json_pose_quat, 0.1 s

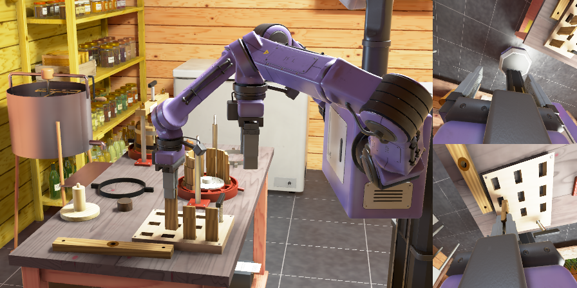R 544 -68 146, 1 0 -100, -28 -96 -1, 10. L 361 221 341, 0 0 -100, 0 -100 0, 94. Base. Camera 446 1388 712, -1 -96 -28, -100 1 0
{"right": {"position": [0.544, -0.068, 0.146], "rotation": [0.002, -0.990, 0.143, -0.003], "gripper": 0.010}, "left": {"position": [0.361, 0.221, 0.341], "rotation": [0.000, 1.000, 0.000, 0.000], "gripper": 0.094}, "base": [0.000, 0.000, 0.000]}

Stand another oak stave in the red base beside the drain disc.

{"right": {"position": [0.499, -0.127, 0.158], "rotation": [-0.001, -0.952, 0.305, -0.001], "gripper": 0.000}, "left": {"position": [0.360, 0.221, 0.341]}}
